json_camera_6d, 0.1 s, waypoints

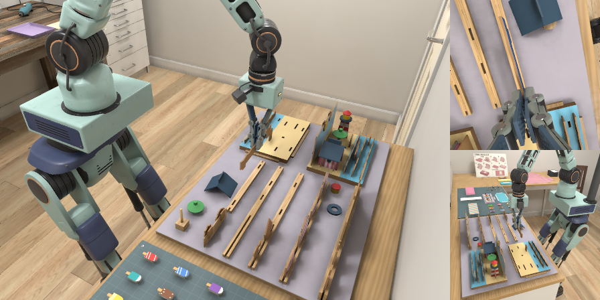R 85 -24 946, -1 80 60, -88 -28 37, 2. Base. Camera 662, 1 -80 -60
{"arm": {"position": [0.085, -0.024, 0.946], "rotation": [-0.466, 0.527, -0.711, -0.885, -0.285, 0.368], "gripper": 0.002}, "base": [0.000, 0.000, 0.000]}

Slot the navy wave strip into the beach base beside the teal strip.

{"arm": {"position": [0.119, -0.088, 1.019], "rotation": [-0.462, 0.529, -0.712, -0.887, -0.279, 0.368], "gripper": 0.000}, "base": [0.000, 0.001, 0.000]}
